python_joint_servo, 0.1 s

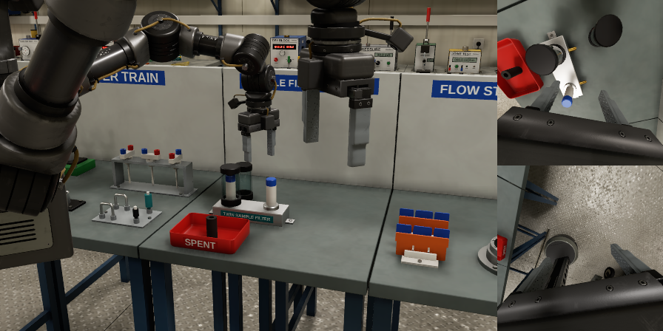R joints -22 147 30 90 -83 51 120, 467 -427 399, 0 0 -100, 0 -100 0, 110. L joints 113 19 -128 65 -71 32 -116, 647 279 169, 1 0 -100, 94 34 0, 74. Torso joints 755. Base. Camera 126 -1021 591, 33 89 -31, 93 -36 -2
right.servo_j([-0.384, 2.560, 0.517, 1.579, -1.445, 0.886, 2.101])
right.gripper.move(0.110)
left.servo_j([1.980, 0.326, -2.233, 1.143, -1.245, 0.561, -2.018])
left.gripper.move(0.074)
torso.move(0.755)
base.move(0.000, 0.000, 0.000)

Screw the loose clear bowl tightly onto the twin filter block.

right.servo_j([-0.384, 2.562, 0.515, 1.575, -1.446, 0.888, 2.098])
left.servo_j([1.951, 0.421, -2.184, 1.109, -1.318, 0.504, -1.616])
